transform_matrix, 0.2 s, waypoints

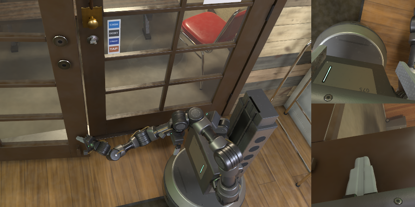R 788 -419 309, 69 -68 -25, 18 -18 97, 0. L 313 -36 718, 2 0 -100, -1 -100 0, 110. Camera 769 708 2104, -25 -57 -78, -96 26 11
right matrix: 0.698 0.183 0.692 0.788 0.716 -0.175 -0.676 -0.419 -0.002 0.967 -0.253 0.309; gripper: 0.000
left matrix: 1.000 -0.010 0.016 0.313 -0.010 -1.000 0.003 -0.036 0.016 -0.004 -1.000 0.718; gripper: 0.110

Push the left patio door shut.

right matrix: 0.697 0.212 0.685 0.783 0.717 -0.206 -0.665 -0.458 0.000 0.955 -0.296 0.302
left matrix: 1.000 -0.011 0.016 0.313 -0.011 -1.000 0.004 -0.035 0.016 -0.004 -1.000 0.718
